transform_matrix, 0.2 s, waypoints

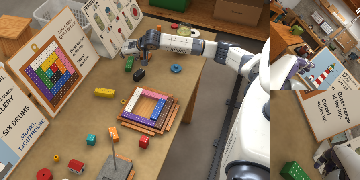R 662 -453 57, 15 -40 -91, 97 24 6, 33, tips 15 14 124, 15 80 125, 6 44 74, -10 41 66, -22 39 60. L 454 421 257, 65 -76 -6, -76 -65 -3, 96, tips 15 12 123, 21 -106 124, 4 -106 125, -13 -107 122, -28 -104 102. Base. Camera 197 569 1043, 27 -62 -74, -92 -39 0
right matrix: -0.193 0.969 0.151 0.662 0.886 0.239 -0.397 -0.453 -0.421 0.057 -0.905 0.057; gripper: 0.033; thumb: 0.015 0.014 0.124; index: 0.015 0.080 0.125; middle: 0.006 0.044 0.074; ring: -0.010 0.041 0.066; little: -0.022 0.039 0.060
left matrix: 0.017 -0.763 0.647 0.454 -0.062 -0.646 -0.761 0.421 0.998 -0.027 -0.058 0.257; gripper: 0.096; thumb: 0.015 0.012 0.123; index: 0.021 -0.106 0.124; middle: 0.004 -0.106 0.125; ring: -0.013 -0.107 0.122; little: -0.028 -0.104 0.102
base: 0.000 0.000 0.000

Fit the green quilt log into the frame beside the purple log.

right matrix: -0.196 0.968 0.156 0.663 0.885 0.243 -0.398 -0.454 -0.423 0.060 -0.904 0.056; little: -0.021 0.039 0.060
